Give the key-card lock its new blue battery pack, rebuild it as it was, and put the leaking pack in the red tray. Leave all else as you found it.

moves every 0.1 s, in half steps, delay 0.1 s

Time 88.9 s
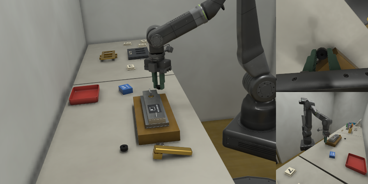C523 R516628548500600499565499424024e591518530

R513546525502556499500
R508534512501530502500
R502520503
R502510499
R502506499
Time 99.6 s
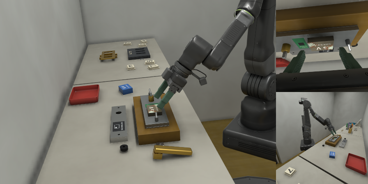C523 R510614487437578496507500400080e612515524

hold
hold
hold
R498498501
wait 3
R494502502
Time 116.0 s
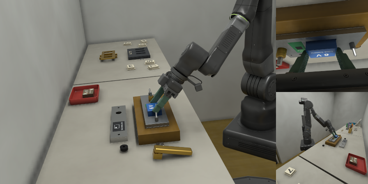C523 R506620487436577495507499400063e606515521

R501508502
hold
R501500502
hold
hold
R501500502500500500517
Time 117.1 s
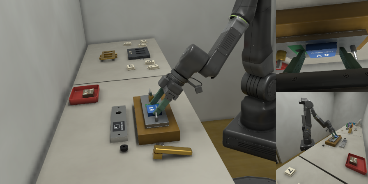C523 R506620487436577495507499400080e605516520

R491468504493506497500
R474462507479514490500
R462470510465522479500
R457482511457530473500
R455490508453534468495
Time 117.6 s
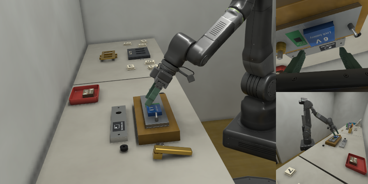C523 R499613489445583486489476403080e605515522

R450494508449540461500
R444498510445544455500
R440504510446548449500
R440510510448550445500
R443520511453550442500
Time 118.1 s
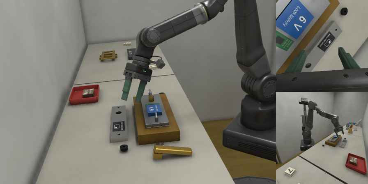C523 R483613492472588461436452439075e583521520

R448528512457548440500
R460540509462546437500
R471550507465544435500
R484544501473536444500
R497530499482526457500
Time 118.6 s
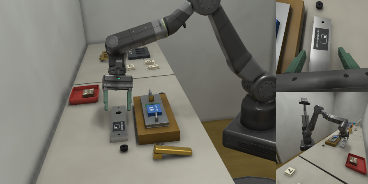C523 R472624493500578437401490486075e556535524

R506514498489516476500
R504504500
hold
hold
hold
hold
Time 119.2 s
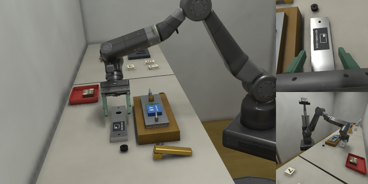C523 R473626493504575434400500494075e553537525

hold
R506496498
hold
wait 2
R501506502
R501514502
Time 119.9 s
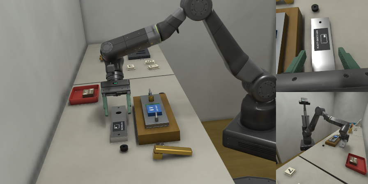C523 R473626493504575434400500494075e553537525

R503528501499500498500
R503536501
R502532499
R502518499
R503506501
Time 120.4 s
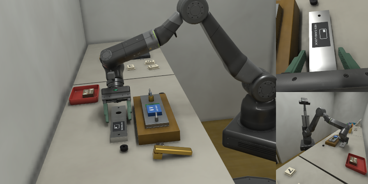C523 R473634493505574433400501494075e549540525

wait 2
R503498501500500500460
R503498501500500500460
R503498501500500500460
hold
R502498499501500502460
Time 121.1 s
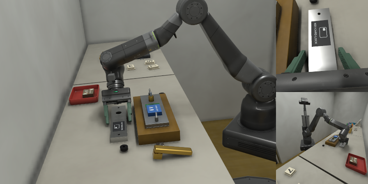C523 R473635493505574433400501494061e549540525

R502498499501500502490
R503498501500500500490
R503498501500500500490
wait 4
R503490501
R504478500
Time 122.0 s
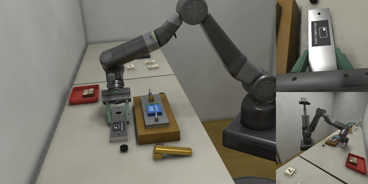C523 R473635493505574433400500494058e549540525

R512448500
R523420502
R544410505
R564416507
R578428507
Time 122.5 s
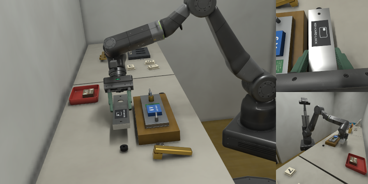C523 R480618493504575433400500494058e563530526

R587442506
R595458508
R597476507
R570498505
R538514504
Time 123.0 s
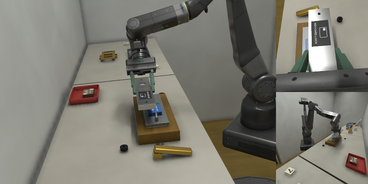C523 R504607495504574433400500494058e585520527

R516514502
hold
hold
hold
R501500502
R501504502
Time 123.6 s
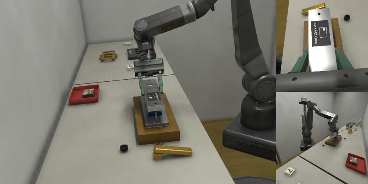C523 R507609495505574433400500493058e586520528

R501512502
R501520502
R501526502
R503530501
R503530501
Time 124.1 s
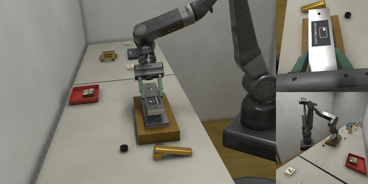C523 R506615495505574433400500494058e582521527

R503528501
R501520502
R503512501
R503504501
hold
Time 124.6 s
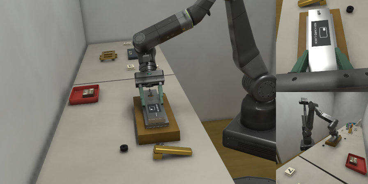C523 R506621495505574433400500493058e579522527

hold
R501500502500500500517
hold
hold
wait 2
R503498501
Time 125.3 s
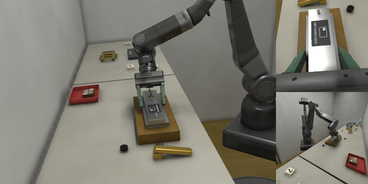C523 R506621495505574433400501493075e579522527

R503494501
R503486501
R503478501
R503474501
R506474513502492506500
R508474535506478520500
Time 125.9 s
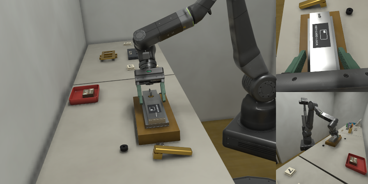C523 R507617496505575434400500493075e582521528

R512476556510460534500
R517480567515442545500
R517486570519432552500
R517490570521426551500
R518492572520422546466
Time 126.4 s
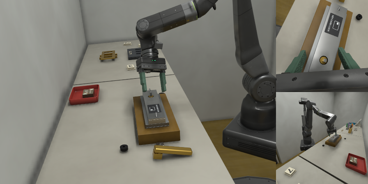C523 R510612512504584446422469446075e590518530

R516496573521422544500
R517500575522420541500
R519502574523418535500
R518510572523416533500
R515518571523414528500
